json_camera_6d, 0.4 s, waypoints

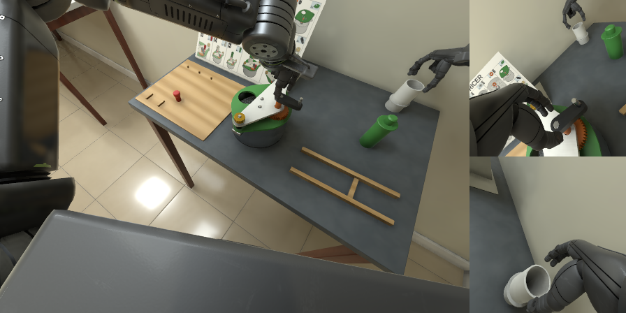R 554 -228 563, 0 49 87, -3 -87 49, 63, tips 13 2 104, 20 77 106, 5 77 105, -9 33 55, -18 33 50. L 116 -160 455, 0 50 87, -60 70 -40, 33, tips 13 -16 105, 20 -62 105, 5 -62 105, -8 -34 55, -18 -33 50. Base. Head 10 60. Camera 487, 0 -50 -87
{"right": {"position": [0.554, -0.228, 0.563], "rotation": [-1.000, 0.026, -0.011, -0.028, -0.869, 0.494], "gripper": 0.063, "thumb": [0.013, 0.002, 0.104], "index": [0.020, 0.077, 0.106], "middle": [0.005, 0.077, 0.105], "ring": [-0.009, 0.033, 0.055], "little": [-0.018, 0.033, 0.050]}, "left": {"position": [0.116, -0.160, 0.455], "rotation": [0.804, 0.516, -0.296, -0.595, 0.698, -0.399], "gripper": 0.033, "thumb": [0.013, -0.016, 0.105], "index": [0.020, -0.062, 0.105], "middle": [0.005, -0.062, 0.105], "ring": [-0.008, -0.034, 0.055], "little": [-0.018, -0.033, 0.050]}, "base": [0.000, 0.000, 0.000], "head": [0.176, 1.047]}

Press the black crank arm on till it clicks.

{"right": {"position": [0.554, -0.228, 0.563], "rotation": [-1.000, 0.026, -0.010, -0.028, -0.869, 0.494], "gripper": 0.063, "thumb": [0.013, 0.002, 0.104], "index": [0.021, 0.077, 0.105], "middle": [0.005, 0.077, 0.105], "ring": [-0.009, 0.033, 0.055], "little": [-0.017, 0.033, 0.050]}, "left": {"position": [0.118, -0.152, 0.464], "rotation": [0.804, 0.516, -0.296, -0.595, 0.698, -0.399], "gripper": 0.033, "thumb": [0.013, -0.016, 0.105], "index": [0.020, -0.061, 0.105], "middle": [0.005, -0.063, 0.105], "ring": [-0.008, -0.034, 0.055], "little": [-0.018, -0.033, 0.050]}, "base": [0.000, 0.000, 0.000], "head": [0.176, 1.047]}
